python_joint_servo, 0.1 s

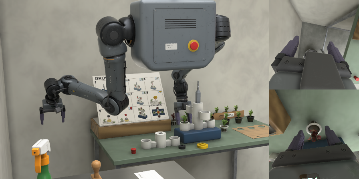R joints 77 32 -123 70 -58 10 -49, 465 -298 55, -21 0 -98, 0 -100 0, 66. L joints 15 -11 39 104 56 -88 -95, 448 460 151, 43 0 -90, 0 -100 0, 94. Torso joints 559. Base. Camera -1333 606 624, 93 -31 -18, -32 -95 -2
right.servo_j([1.351, 0.556, -2.147, 1.223, -1.015, 0.181, -0.848])
right.gripper.move(0.066)
left.servo_j([0.262, -0.188, 0.672, 1.814, 0.970, -1.534, -1.662])
left.gripper.move(0.094)
torso.move(0.559)
base.move(0.000, 0.000, 0.000)

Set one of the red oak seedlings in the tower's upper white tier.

right.servo_j([1.323, 0.539, -2.150, 1.186, -0.993, 0.181, -0.858])
